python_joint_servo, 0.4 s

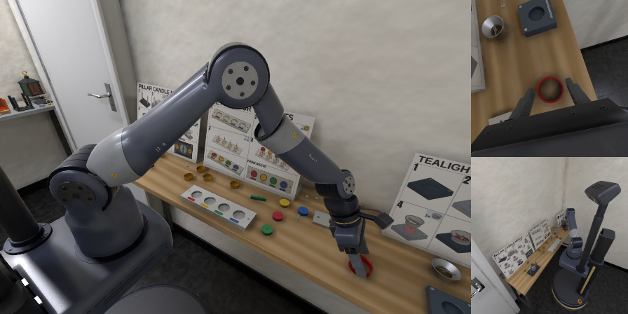R joints 53 61 70 -39 30 -113, 378 -543 30, -2 -51 -86, -100 0 2, 65. Torso joints 506. Base. Camera -91 -452 535, 73 46 -51, 54 -84 1
arm.servo_j([0.928, 1.059, 1.227, -0.682, 0.530, -1.967])
arm.gripper.move(0.065)
torso.move(0.506)
base.move(0.000, 0.000, 0.000)

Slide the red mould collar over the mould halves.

arm.servo_j([0.927, 1.085, 1.220, -0.704, 0.516, -1.942])
